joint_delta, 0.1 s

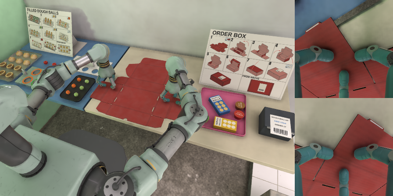R joints 79 23 -73 60 120 -123 -103, 616 -199 802, -7 0 -100, -100 -1 7, 40, tips 0 -28 133, 24 14 132, -24 14 132. L joints 80 24 -74 61 121 -123 -101, 612 204 802, -8 0 -100, 100 1 -8, 40, tips 0 29 132, 24 -14 132, -24 -14 132. Torso joints 250. Base. Camera -16 -370 1593, 58 30 -76, 37 -92 -8

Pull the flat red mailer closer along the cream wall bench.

R496527491562517499538501t500501500i500501500m500500500 L496523491557515500535499t500500500i500500500m500500500 B500500500
